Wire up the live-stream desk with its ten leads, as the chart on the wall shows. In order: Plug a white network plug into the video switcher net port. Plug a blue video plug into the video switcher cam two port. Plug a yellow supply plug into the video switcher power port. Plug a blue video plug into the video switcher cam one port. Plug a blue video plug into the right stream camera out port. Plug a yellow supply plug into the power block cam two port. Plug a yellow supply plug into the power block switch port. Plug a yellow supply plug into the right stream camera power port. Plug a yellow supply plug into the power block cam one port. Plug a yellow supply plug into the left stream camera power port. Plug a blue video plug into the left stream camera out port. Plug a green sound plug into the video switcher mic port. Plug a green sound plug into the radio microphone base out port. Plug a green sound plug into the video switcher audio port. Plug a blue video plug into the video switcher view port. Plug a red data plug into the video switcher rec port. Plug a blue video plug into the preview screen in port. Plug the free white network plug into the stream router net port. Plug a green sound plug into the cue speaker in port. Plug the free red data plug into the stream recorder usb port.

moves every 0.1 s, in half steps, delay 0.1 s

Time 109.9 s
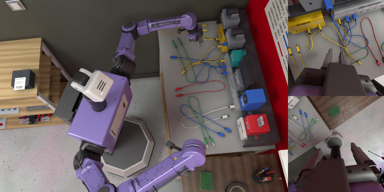C569 R526774286500600500470500405094e453736247 L560849470540589477450500413024e456809472

L449500450501580503500
L449500450501580503500
L448500452503580503500
L450502453503580503500e506492502
L449506454504578501500e508496501
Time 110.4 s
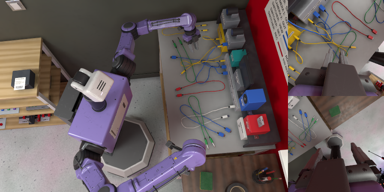C569 R526774286500600500470500405094e453736247 L550849460520590461412500453024e456808472

L450510453504578501500e508498501
L448524454504578501500e506498500
L449538454504578501500e508498501
L455552458502578501500e513498500
L463558459503578499500e521500498
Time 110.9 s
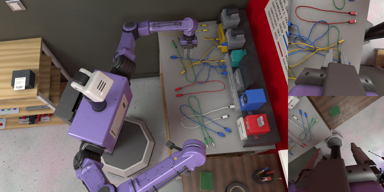C569 R526774286500600500470500405094e453736247 L540855451497591459400500507024e457808472

L474554462504578499500e532492500
L484544464505576497500e542488499
L490536465505574497500e546480500
L493530468503570499500e547480498
L496524473501556498500e538478500
